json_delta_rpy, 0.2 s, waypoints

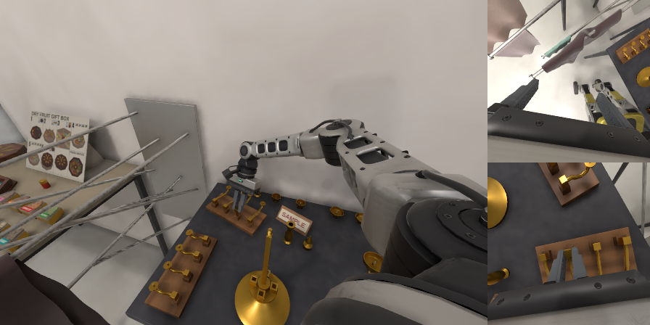R 473 -363 65, -9 37 -93, 97 23 0, 13. L 333 301 398, 16 -5 -99, -32 -95 0, 110. Base. Head -42 33. Camera 106 -60 560, 62 -56 -54, -67 -74 0

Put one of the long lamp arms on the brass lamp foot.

{"right": {"position": {"x": -0.4, "y": -0.4, "z": 15.4}, "rotation": {"roll": -0.1, "pitch": 0.0, "yaw": 0.0}, "grip": 0.00}, "left": {"position": {"x": 0.0, "y": 0.1, "z": -0.4}}, "base": {"forward": -0.1, "left": 0.0, "turn_left": 0.0}}
